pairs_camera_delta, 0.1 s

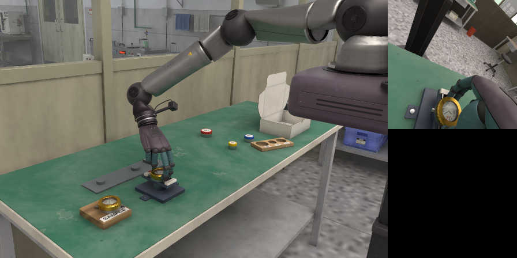R -98 123 1013, -3 95 31, 53 28 -80, 50, tips 11 14 124, 25 77 125, 7 79 125, -10 43 56, -22 42 51. Base. Camera 1303, 4 -95 -31

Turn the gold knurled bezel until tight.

position x=-2 y=+0 z=-1 rotation rx=-0.1 ry=+0.4 rz=+0.4 grip=+4 thumb thumb_x=+0 thumb_y=-3 thumb_z=+0 index index_x=+0 index_y=+3 index_z=+0 middle middle_x=+0 middle_y=+3 middle_z=+0 ring ring_x=+0 ring_y=+0 ring_z=+0 little little_x=+0 little_y=+0 little_z=+0
